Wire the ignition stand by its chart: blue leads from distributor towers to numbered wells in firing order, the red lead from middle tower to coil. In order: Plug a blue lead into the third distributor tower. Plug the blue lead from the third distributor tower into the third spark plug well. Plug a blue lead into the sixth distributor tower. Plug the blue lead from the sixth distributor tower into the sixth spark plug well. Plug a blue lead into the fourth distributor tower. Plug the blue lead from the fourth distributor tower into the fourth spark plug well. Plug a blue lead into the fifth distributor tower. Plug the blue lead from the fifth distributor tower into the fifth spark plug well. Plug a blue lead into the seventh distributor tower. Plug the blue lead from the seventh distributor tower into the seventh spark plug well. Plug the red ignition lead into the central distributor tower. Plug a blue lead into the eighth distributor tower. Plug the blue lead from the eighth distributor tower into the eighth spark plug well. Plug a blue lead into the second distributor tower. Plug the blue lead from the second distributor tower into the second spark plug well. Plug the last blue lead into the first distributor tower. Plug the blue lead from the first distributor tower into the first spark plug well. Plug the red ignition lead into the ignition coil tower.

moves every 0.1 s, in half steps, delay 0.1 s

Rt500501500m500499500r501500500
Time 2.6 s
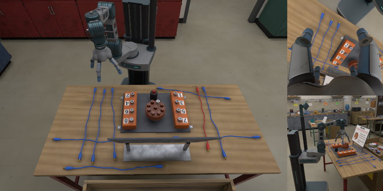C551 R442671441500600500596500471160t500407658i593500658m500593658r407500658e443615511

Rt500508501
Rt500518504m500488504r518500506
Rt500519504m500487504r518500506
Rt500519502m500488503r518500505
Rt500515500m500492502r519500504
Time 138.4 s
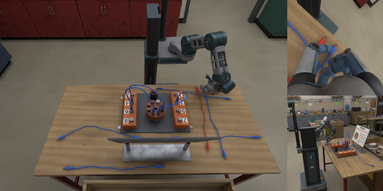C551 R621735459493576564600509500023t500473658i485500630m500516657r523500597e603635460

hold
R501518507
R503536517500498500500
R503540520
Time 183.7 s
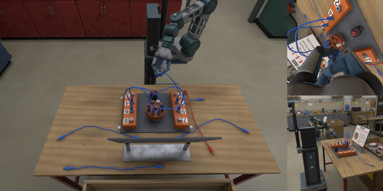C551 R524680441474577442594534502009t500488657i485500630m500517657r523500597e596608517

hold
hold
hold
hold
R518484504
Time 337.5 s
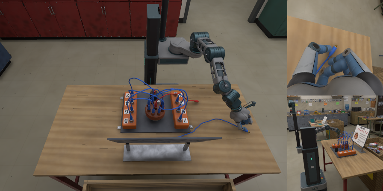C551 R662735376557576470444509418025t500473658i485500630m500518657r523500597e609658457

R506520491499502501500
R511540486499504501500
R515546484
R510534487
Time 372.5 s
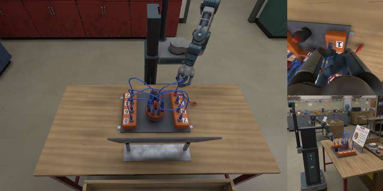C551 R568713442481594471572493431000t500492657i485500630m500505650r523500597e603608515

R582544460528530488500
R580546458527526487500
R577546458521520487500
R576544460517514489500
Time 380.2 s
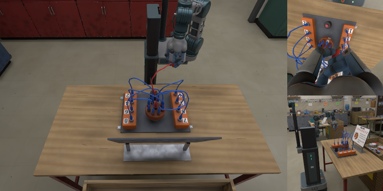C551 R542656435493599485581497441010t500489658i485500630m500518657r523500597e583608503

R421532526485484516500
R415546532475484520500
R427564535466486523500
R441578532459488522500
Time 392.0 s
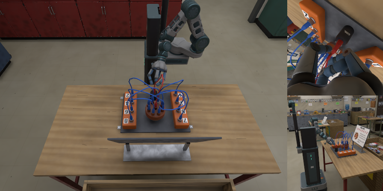C551 R521710448475563427595500468023t500474657i485500630m500516658r523500597e574615516

R523422500501528496500
R534430502511536503500
R535442487524536512500
R522454477520516514500
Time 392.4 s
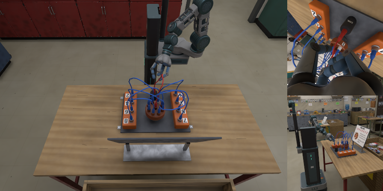C551 R525696447465566433588498452023t500474657i485500630m500516658r523500597e594608519

R504470487501480507500
R489488520490460496500
R481496557486464492500e453500482
R487498577489476494500
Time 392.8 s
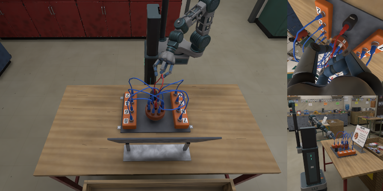C551 R527689446466567434590505458023t500474657i485500630m500516658r523500597e600607521

R489500574491488497500e470500490
R493502552496494499500e480500480
Re487500482
R499500504
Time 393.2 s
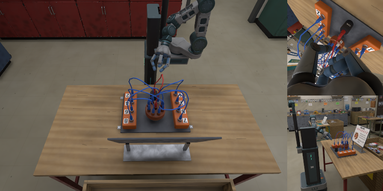C551 R525689460475564427594500467023t500474657i485500630m500516658r523500597e594607518

hold
hold
Rt500486500i504500507m500507500r500500508
Rt500483501i512500512r495500514
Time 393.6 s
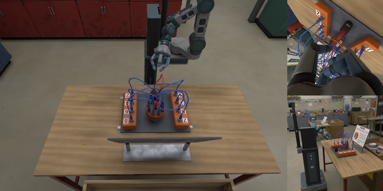C551 R525689461475564427595500468023t500474657i485500630m500516658r523500597e594607517

Rt500482501i512500512m500507500
Rt500481500i513500511m500507499r494500514
Rt500486499i514500510m500507499r494500513
Ri515500509m500508499r493500513
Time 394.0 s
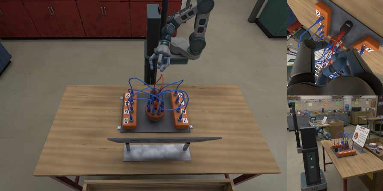C551 R525689461475564427595500468050t500454658i498500644m500523658r519500606e594607517

Ri514500507m500510500r492500513
Ri513500505m500511501r492500513
Ri512500504m500512501r491500512
Ri512500503m500512501r490500512
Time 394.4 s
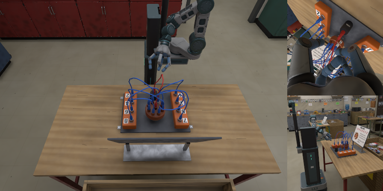C551 R525689461475564427595500468070t500445657i514500653m500534657r512500620e594607517

Ri512500503m500512500r489500511
Ri512500502m500512500r489500511
Ri512500502m500512499r488500510
Ri512500501r487500509
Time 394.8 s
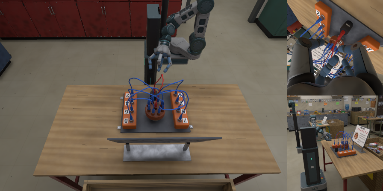C551 R525689461475564427595500468083t500445657i528500656m500547658r500500634e594607517

Ri512500501m500505500r487500509
Ri512500500r486500508
Ri512500500r486500508
Ri512500500r485500507
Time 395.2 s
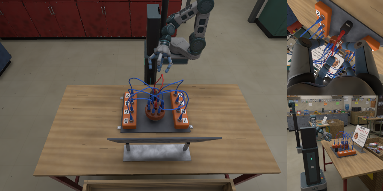C551 R525689461475564427595500468092t500445657i542500658m500555657r486500645e594607517

Ri511500500r485500506
Ri507500500r484500505
Rr484500505
Rr483500504
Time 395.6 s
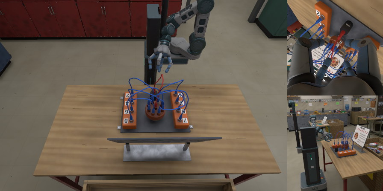C551 R525689461475564427595500468092t500445657i554500658m500556658r469500652e594607517

Rr483500503
Rr486500502
Rr490500502
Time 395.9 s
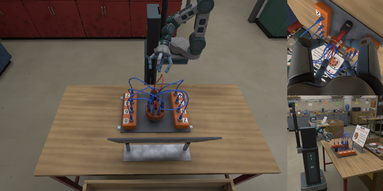C551 R525689461475564427595500468092t500445657i555500658m500556658r457500656e594607517

hold
hold
Rr499500500
done
